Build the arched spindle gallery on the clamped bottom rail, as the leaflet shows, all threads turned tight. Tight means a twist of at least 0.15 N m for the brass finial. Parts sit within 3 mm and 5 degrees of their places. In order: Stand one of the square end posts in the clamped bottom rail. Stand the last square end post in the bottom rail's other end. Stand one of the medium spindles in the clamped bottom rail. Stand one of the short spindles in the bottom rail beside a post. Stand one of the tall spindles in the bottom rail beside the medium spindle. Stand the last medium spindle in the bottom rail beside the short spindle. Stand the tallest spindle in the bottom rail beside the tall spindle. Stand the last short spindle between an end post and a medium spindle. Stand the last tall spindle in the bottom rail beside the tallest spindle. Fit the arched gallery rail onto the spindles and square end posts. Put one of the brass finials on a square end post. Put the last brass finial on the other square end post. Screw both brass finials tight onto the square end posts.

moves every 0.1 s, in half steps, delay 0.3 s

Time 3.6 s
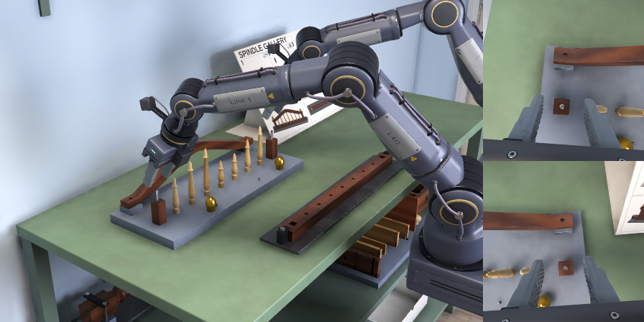C525 R517644641461587529560500580044e616573617 L451649553461587530560500580045e547578512

hold
hold
hold
R506498500 L506494500
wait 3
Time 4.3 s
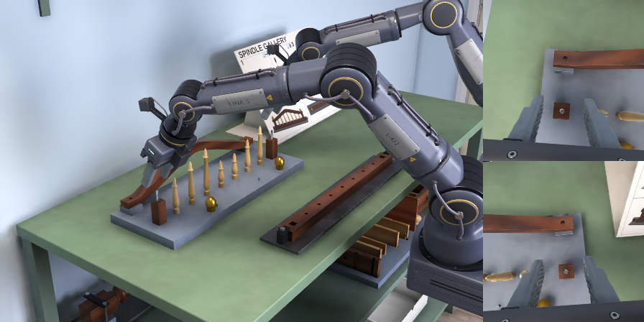C525 R516645642460587530560500580044e616573617 L450649554460587530560500580045e546579513

R502522501 L502518501
R504548501 L502540501
R504570501 L502558501
R502572501 L502560501
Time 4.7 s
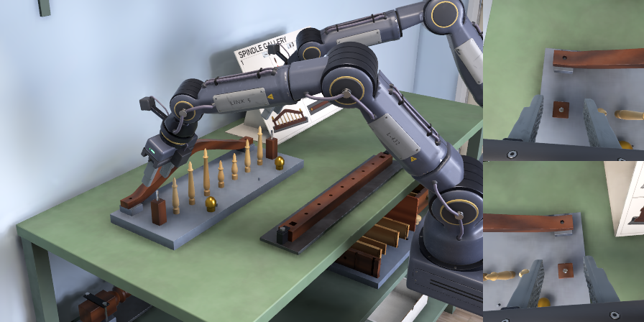C525 R517644642460587530560500580044e616573617 L451649554460587530560500580045e547578513

R502570501 L502556501
R502564501 L503550499
R502550501502500501500 L503538499
R504534501 L502526501
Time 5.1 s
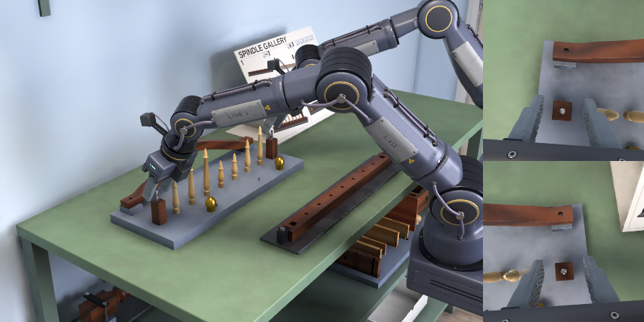C525 R517657642460587530560500580044e613576617 L450659554460587530560500580045e544581513

R504518499 L502512501
hold
hold
R503498499499500502460 L504498501500500500460
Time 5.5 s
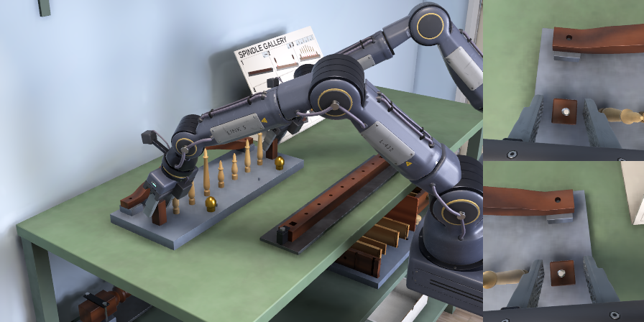C525 R517668642460587530560500580044e609579616 L450668554460587530560500580045e541584513

R503498499499500502460 L502498501500500500460
R502498501500500500460 L502498501500500500460
hold
R502498501500500500467 L504498501500500500469
